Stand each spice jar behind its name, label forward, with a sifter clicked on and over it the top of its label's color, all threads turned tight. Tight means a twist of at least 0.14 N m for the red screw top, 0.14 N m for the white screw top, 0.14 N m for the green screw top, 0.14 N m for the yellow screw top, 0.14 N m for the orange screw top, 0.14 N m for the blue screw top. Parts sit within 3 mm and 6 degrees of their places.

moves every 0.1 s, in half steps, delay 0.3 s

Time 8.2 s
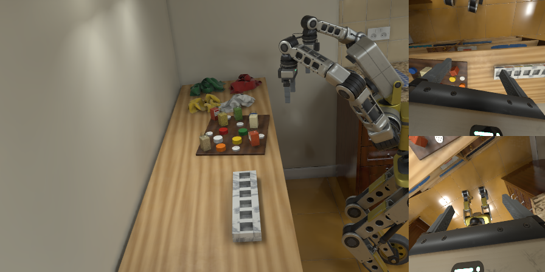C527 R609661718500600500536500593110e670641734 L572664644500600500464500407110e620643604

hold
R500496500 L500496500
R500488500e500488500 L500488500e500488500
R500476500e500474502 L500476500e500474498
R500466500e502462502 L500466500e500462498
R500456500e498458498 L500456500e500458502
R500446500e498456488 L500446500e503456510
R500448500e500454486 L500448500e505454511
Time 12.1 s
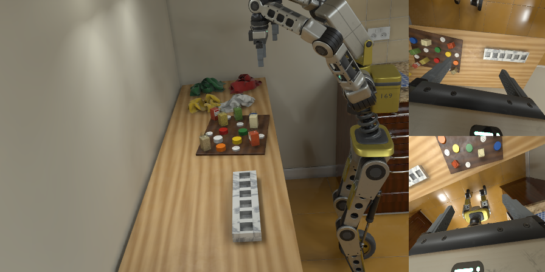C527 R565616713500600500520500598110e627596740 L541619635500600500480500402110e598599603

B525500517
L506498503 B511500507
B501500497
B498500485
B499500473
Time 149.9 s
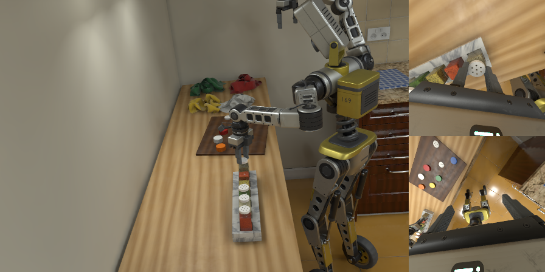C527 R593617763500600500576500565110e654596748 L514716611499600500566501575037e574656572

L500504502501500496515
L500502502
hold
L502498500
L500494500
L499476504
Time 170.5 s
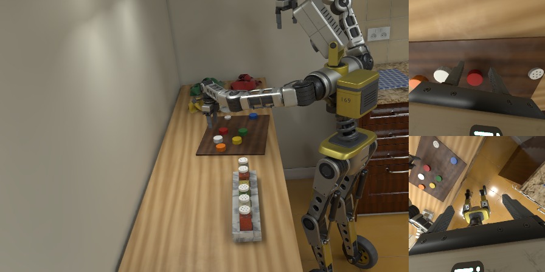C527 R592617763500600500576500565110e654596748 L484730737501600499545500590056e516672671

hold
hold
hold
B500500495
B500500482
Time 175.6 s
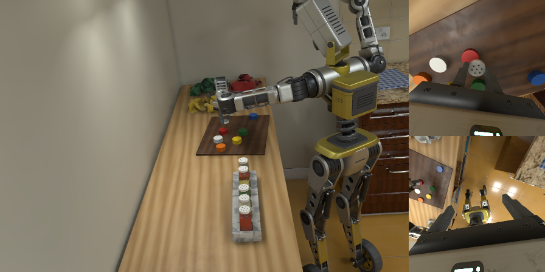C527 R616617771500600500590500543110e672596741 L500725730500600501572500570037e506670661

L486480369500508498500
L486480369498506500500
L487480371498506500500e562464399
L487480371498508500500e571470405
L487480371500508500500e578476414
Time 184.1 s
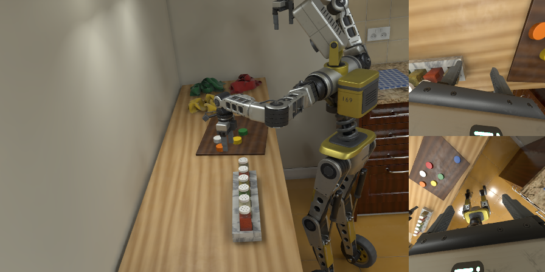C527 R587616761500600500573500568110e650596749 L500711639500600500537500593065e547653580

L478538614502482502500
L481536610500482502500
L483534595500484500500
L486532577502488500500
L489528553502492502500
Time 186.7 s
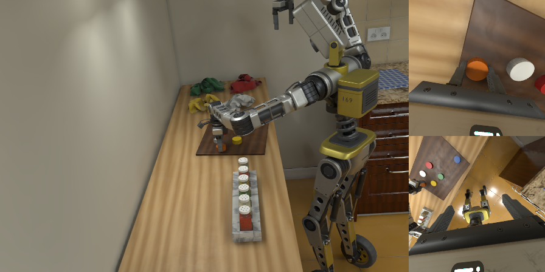C527 R587617761500600500573500568110e650596749 L492739686500600500510500599046e517676619

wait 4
L500476498
L501452494500496502500
L505442478500482502500
L510446459500468500500
L516450429500446498500
L523454406500428498500
L527456393500418500500
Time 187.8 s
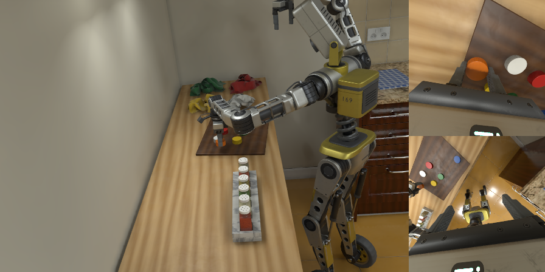C527 R587617761500600500573500568110e650596749 L493729683499600500501500600046e518673616

L528456387500414500500
L528454385500412498500e579444410
L528454385500410498500e585452423
L528456387500410498500e595460428
L528460385500410498500
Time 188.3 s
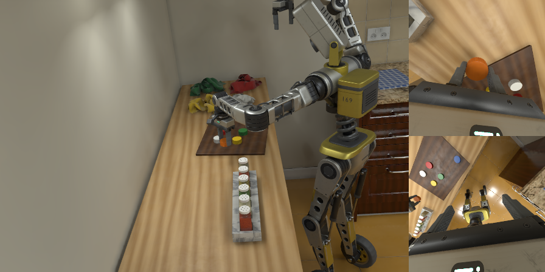C527 R587617761500600500573500568110e650596749 L499716656499600500436499577046e530661594

L528472383500410500500
L526484382500410500500
L528490385500410498500e595476472
L525494388500414498500e588484480
L523498402498426500500e570484489
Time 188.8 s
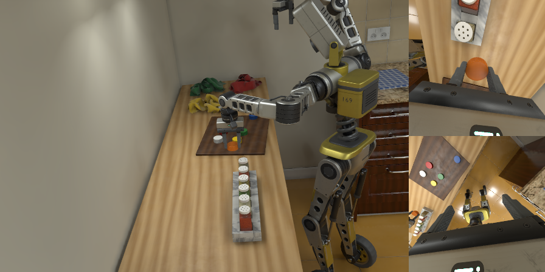C527 R587617761500600500573500568110e650596749 L506707624499600501400499502046e556649576

L519500420498438500500e551488495
L512506443498456500500
L507512463500472500500
L505510480500486500500
hold
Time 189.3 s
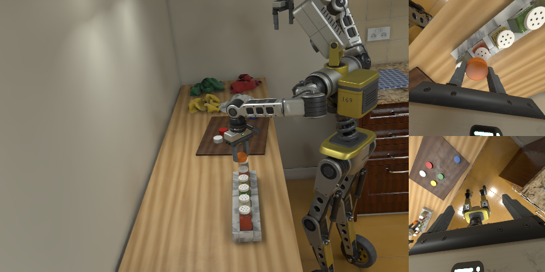C527 R588617761500600500573500568110e650596749 L512706598500600500422500437046e578644571

hold
hold
hold
L500504500
L498510500
L498512500
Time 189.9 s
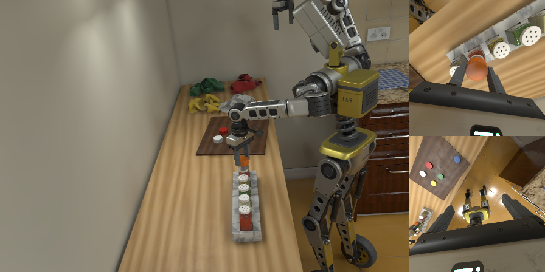C527 R587617761500600500573500568110e650596749 L513707595500600500428500430046e581643571

L500510500
L500510500
L500510500
L500510500
L500510502
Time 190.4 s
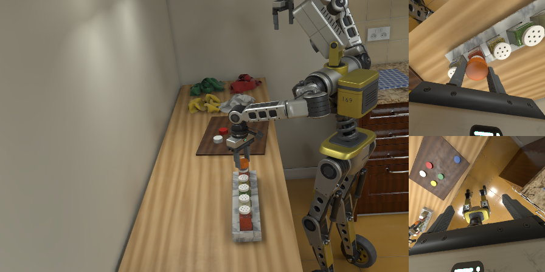C527 R587617761500600500573500568110e650596749 L513710595500600500428500430046e581643571

L500510502
L500510500
L500512500
L500514500
L500500500
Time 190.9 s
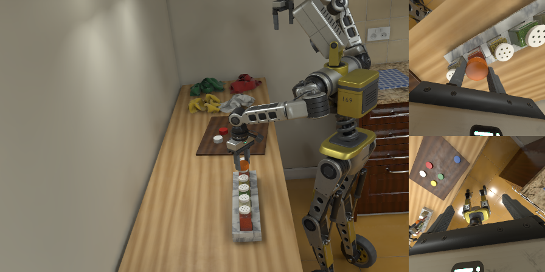C527 R587617761500600500573500568110e650596749 L513712595500600500428500430046e580644571

hold
hold
L500500500
hold
hold
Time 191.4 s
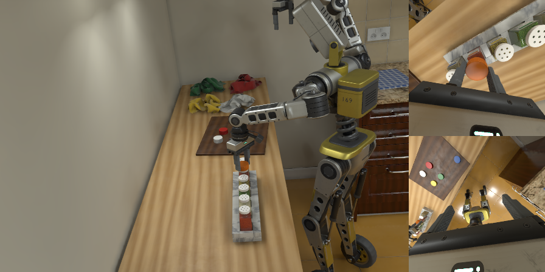C527 R587617760500600500573500568110e650596749 L513713595500600500428500430046e580644571

L500494500
L500488500
L500484500
L500486500
L502492500
hold
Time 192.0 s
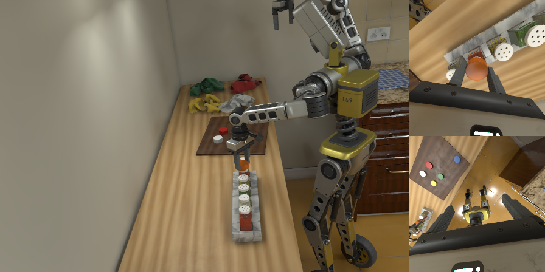C527 R587617761500600500573500568110e650596749 L513711595500600500428500430046e580643571

hold
hold
L498502498
L498506498
L500510500
L500512500
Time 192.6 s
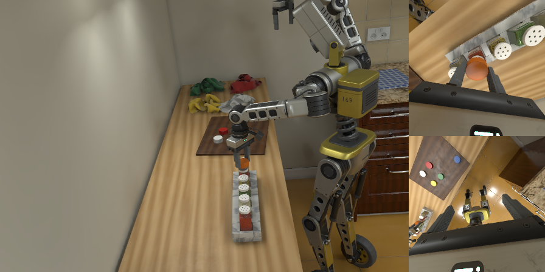C527 R587617761500600500573500568110e650596749 L513710595500600500428500430046e580643571

L500510500
L500510500
L500510500
L500512500
L500512500
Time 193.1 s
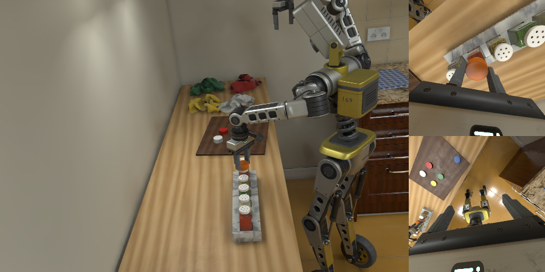C527 R587617761500600500573500568110e650596749 L513712594500600500428500430046e580643571

L500510500
L500510500
L500510500
L500510500
L500510500
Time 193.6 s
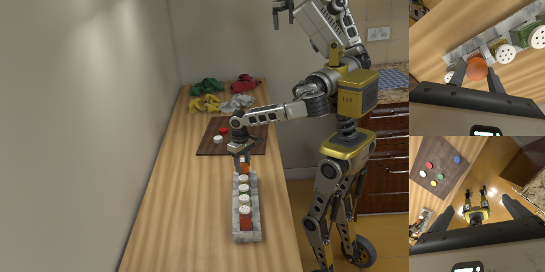C527 R587617761500600500573500568110e650596749 L513715594500600500428500430046e580644571

L500500500
hold
hold
hold
hold
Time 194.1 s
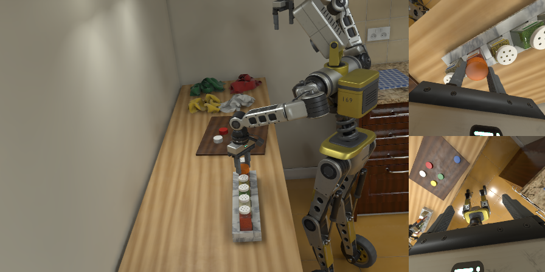C527 R587617761500600500573500568110e650596749 L513716595500600500428500430046e579644571

hold
L498502500500526500500
L500504500500556500500
L500504500500584500500e498512498
L500504500500604500500
L500504500500614500500e503514496
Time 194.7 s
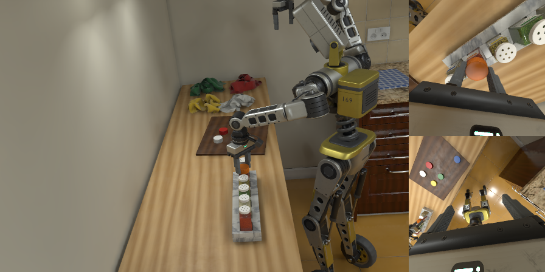C527 R588616761500600500573500568110e650596749 L513716595500600500420500440046e579644571

L500504500500616500500
L500504500500616500500e498516498
L500504500500616500500
L500504500500616502500e502512498
L500504500500616500500
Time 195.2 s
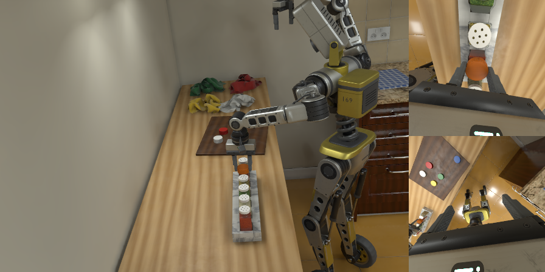C527 R588617761500600500573500568110e650596749 L513716594500600500406500533046e579646570

L500504500500616500500e500512498
L500504500500616500500
L500504500500616500500e500512498
L500504500500616500500
L500504500500616500500e502510498
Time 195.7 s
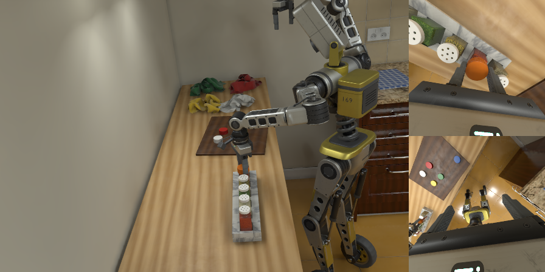C527 R588617761500600500573500568110e650596749 L513716594500600500484500599046e580649570

L500504500500616500500
L500504500500616500500e502510498
L500504500500616500500
L500504500500616500500e502512498
L500504500500616500500
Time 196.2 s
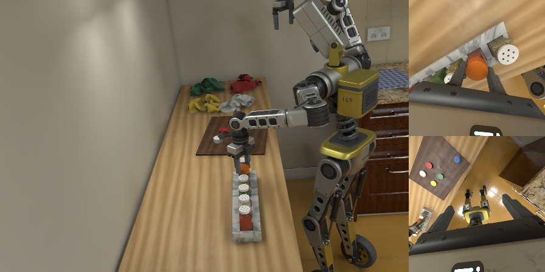C527 R588617761500600500573500568110e650596749 L513717595500600500579500561046e580651569

L500504500500616500500
L500504500500614500500e500504500
L500504500500614500500
L500504500500616500500e498512500
L500504500500616500500
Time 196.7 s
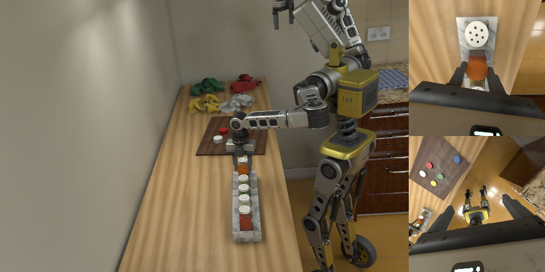C527 R588617761500600500573500568110e650596749 L513717595499600500591500459046e580653569

L498504500500612500500e498508500
L500504500500596500500
L500504500500572500500
L500504500500540500500
L498504500500516500500
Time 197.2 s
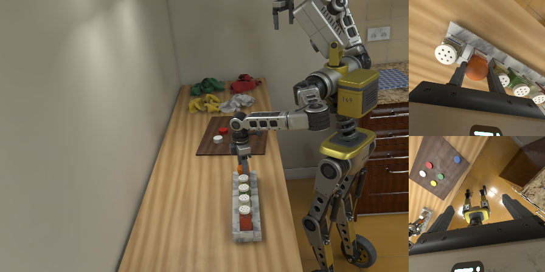C527 R588617761500600500573500568110e650596749 L513717595500600500511500401046e580655569

hold
hold
L500502500500500500510
L500500500500494500509
L500500500500472500500e500504500
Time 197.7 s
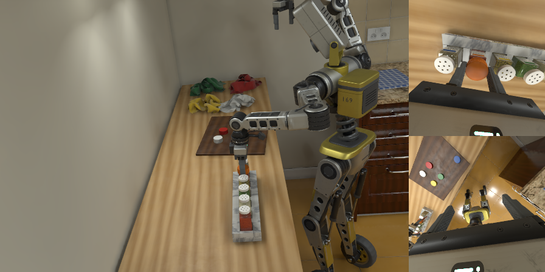C527 R588617761500600500573500568110e650596749 L513717595500600500485500401046e580655569

L500500500500446500500
L500500500500416500500e500498500
L500500500500394500500
L500500500500386500500e500498500
L500500500500384500500
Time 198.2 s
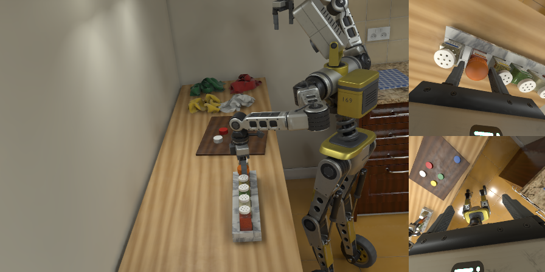C527 R588616761500600500573500568110e650596749 L513717594500600500514500401055e580655569

L500500500500384500500e500498500
L500500500500384500500
L500500500500384500500e498492502
L500500500500384500500
L500500500500384500500e500496500
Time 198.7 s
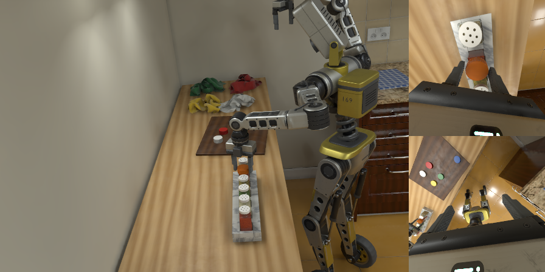C527 R587617761500600500573500568110e650596749 L513717594500600500594500465055e580654569

L500500500500388500500
L500500500500408500500
L500500500500434500500e500500500
L500500500500460500500
L500500500500478500460
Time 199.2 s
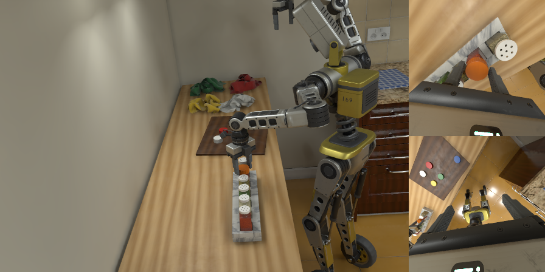C527 R587617761500600500573500568110e650596749 L513717594500600500577500564055e580652569

L500500500500490500460
L500500500500496500460
hold
hold
L500500500500500500490
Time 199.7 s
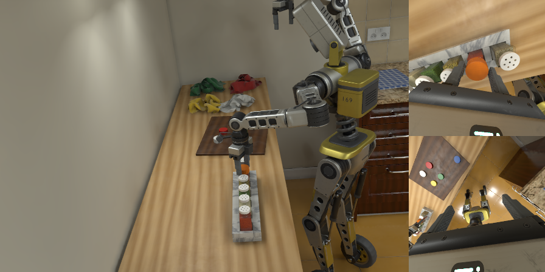C527 R587616761500600500573500568110e650596749 L513717595500600500556500583055e580651569

L500500500500500500490
L500500500500500500490
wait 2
L500502500500528500500
L500504500500558500500
L500504500500580500500e502510498
L500504500500594500500
L500504500500600500500
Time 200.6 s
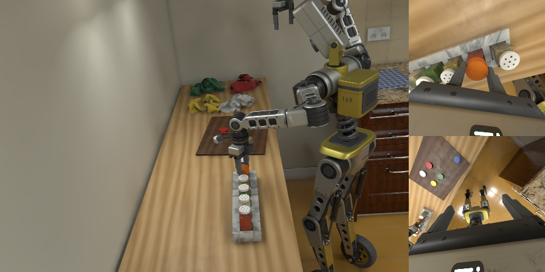C527 R587617761500600500573500568110e650596749 L513717595500600500562500578046e580651569

L500504500500602500500e502510498
L500504500500602500500
L500504500500602500500
L498504500500602500500e498508500
L498504500500598500500
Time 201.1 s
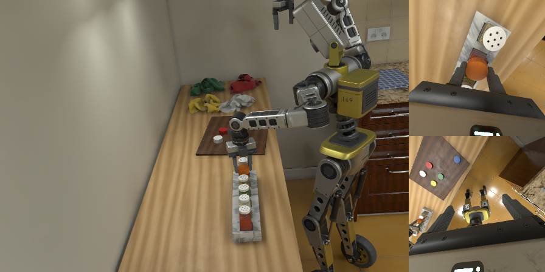C527 R588617761500600500573500568110e650596749 L513717595500600500600500505046e580653569

L498504500500584500500
L500504500500564500500
L498504500500546500500e498508500
L498504500500534500500
L498504500500526500500
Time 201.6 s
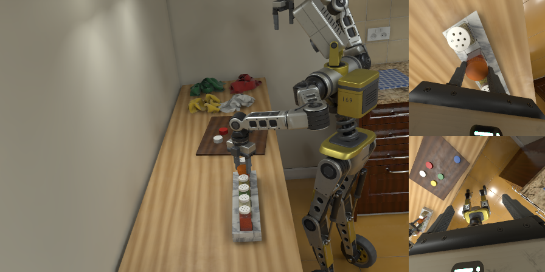C527 R588617761500600500573500568110e650596749 L513717595500600500567500425046e580654569

L498504500500522500500
L498504500500516500500
L498504500500510500500
L498504500500508500500
L498504500500508500500
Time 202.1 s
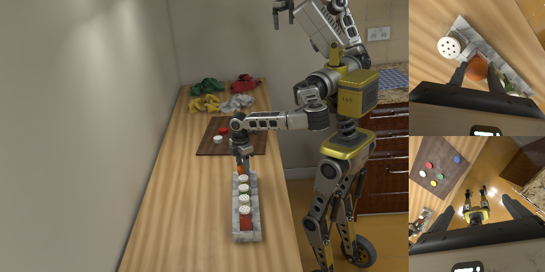C527 R588617761500600500573500568110e650596749 L513717594500600500541500409046e580654569

L498504500500508500500
L498504500500508500500
L498504500500508500500
L498504500500508500500
L498504500500508500500
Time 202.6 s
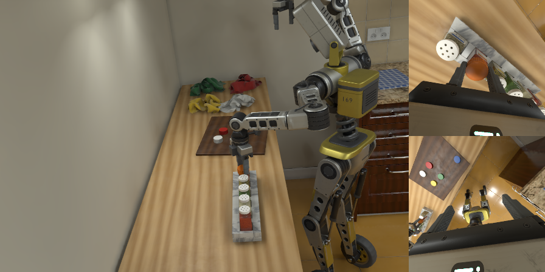C527 R588617761500600500573500568110e650596749 L513717594500600500535500406046e580654569

L498504500500508500500
L498504500500508500500
L498504500500508500500
L498500500500500500500
hold
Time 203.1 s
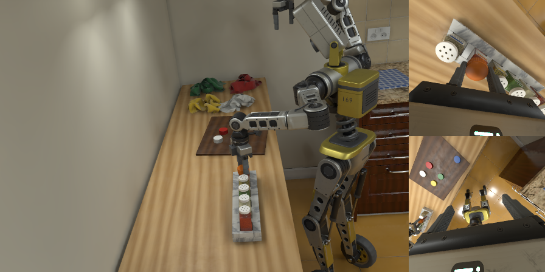C527 R588617761500600500573500568110e650596749 L513717595500600500529500404046e580654569

hold
hold
hold
L500502500500500500510
hold
hold
